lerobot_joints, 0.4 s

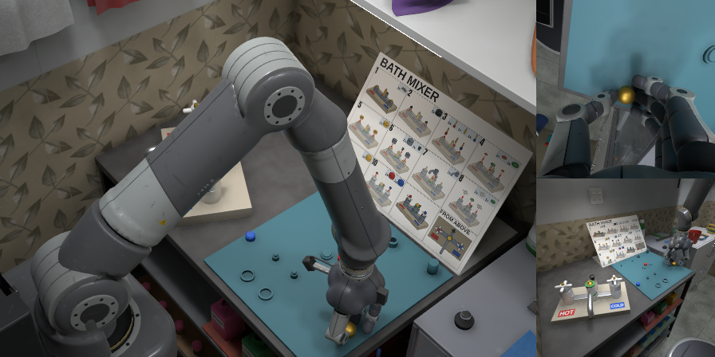R joints 15 44 -3 117 1 23 -45, 504 -134 32, 0 0 -100, 96 28 0, 27, tips 0 -25 176, 30 18 177, 0 26 179, -30 20 177. Torso joints 879. Base. Camera -219 -719 1343, 47 53 -71, 75 -66 0
{"j1.pos": 14.6, "j2.pos": 43.8, "j3.pos": -2.7, "j4.pos": 116.8, "j5.pos": 0.7, "j6.pos": 22.6, "j7.pos": -44.8, "grip.pos": 18, "thumb_x.pos": 0.0, "thumb_y.pos": -24.9, "thumb_z.pos": 175.6, "index_x.pos": 30.3, "index_y.pos": 18.5, "index_z.pos": 177.4, "middle_x.pos": 0.0, "middle_y.pos": 25.9, "middle_z.pos": 178.8, "ring_x.pos": -30.3, "ring_y.pos": 20.3, "ring_z.pos": 177.1, "t1.pos": 878.9, "forward.pos": 0.0, "left.pos": 0.0, "turn_left.pos": 0.0}

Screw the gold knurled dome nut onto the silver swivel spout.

{"j1.pos": 11.3, "j2.pos": 40.9, "j3.pos": -3.1, "j4.pos": 118.2, "j5.pos": 0.2, "j6.pos": 24.5, "j7.pos": -43.3, "grip.pos": 8, "thumb_x.pos": 0.0, "thumb_y.pos": -16.0, "thumb_z.pos": 172.8, "index_x.pos": 30.3, "index_y.pos": 16.1, "index_z.pos": 176.8, "middle_x.pos": 0.0, "middle_y.pos": 15.6, "middle_z.pos": 175.9, "ring_x.pos": -30.3, "ring_y.pos": 18.5, "ring_z.pos": 176.8, "t1.pos": 878.9, "forward.pos": 0.1, "left.pos": 0.0, "turn_left.pos": 0.0}
